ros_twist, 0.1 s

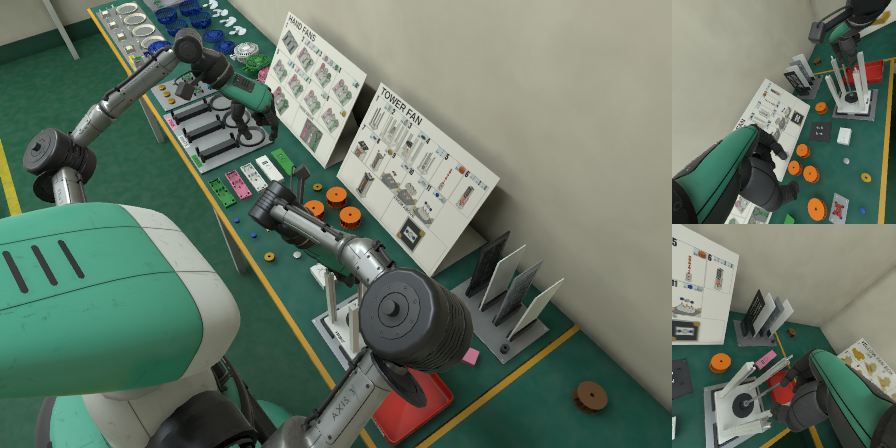R 400 18 247, 4 -4 -100, 61 -79 6, 13, tips 15 27 124, 15 67 126, 6 43 74, -10 40 66, -21 39 59. L 453 357 335, 0 0 -100, -67 75 0, 21, tips 15 -22 124, 15 -73 125, 6 -43 74, -9 -40 65, -21 -39 59. Base. Camera 102 -333 985, 38 48 -79, 76 -65 -4

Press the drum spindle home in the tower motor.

right_twist: {linear: {x: -0.011, y: 0.000, z: 0.165}, angular: {x: 0.05, y: 0.04, z: 0.00}}
right_gripper: {position: 0.013}
right_thumb: {thumb_x: 0.000, thumb_y: 0.000, thumb_z: 0.000}
right_index: {index_x: 0.000, index_y: 0.000, index_z: 0.000}
right_middle: {middle_x: 0.000, middle_y: 0.000, middle_z: 0.000}
right_ring: {ring_x: 0.000, ring_y: 0.000, ring_z: 0.000}
right_little: {little_x: 0.000, little_y: 0.000, little_z: 0.000}
left_twist: {linear: {x: 0.000, y: 0.000, z: 0.000}, angular: {x: 0.00, y: 0.00, z: 0.00}}
left_gripper: {position: 0.021}
left_thumb: {thumb_x: 0.000, thumb_y: 0.000, thumb_z: 0.000}
left_index: {index_x: 0.000, index_y: 0.000, index_z: 0.000}
left_middle: {middle_x: 0.000, middle_y: 0.000, middle_z: 0.000}
left_ring: {ring_x: 0.000, ring_y: 0.000, ring_z: 0.000}
left_little: {little_x: 0.000, little_y: 0.000, little_z: 0.000}
cmd_vel: {linear: {x: 0.000, y: 0.000}, angular: {z: 0.00}}
